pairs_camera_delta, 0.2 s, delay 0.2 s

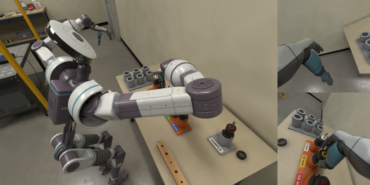R 186 -75 1163, 12 73 67, -5 -67 74, 55, tips 22 20 153, 34 96 155, 9 96 154. L -334 -512 1467, 10 73 68, -74 51 -44, 119, tips 22 14 152, 30 -130 154, 6 -130 154. Camera 916, -10 -73 -68

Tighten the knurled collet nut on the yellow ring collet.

R: position x=+1 y=+0 z=+0 rotation rx=-2.7 ry=-20.3 rz=-17.4 grip=-1 thumb thumb_x=+0 thumb_y=+0 thumb_z=+0 index index_x=+0 index_y=+0 index_z=+0 middle middle_x=+0 middle_y=+1 middle_z=+0 | L: position x=+0 y=+0 z=+0
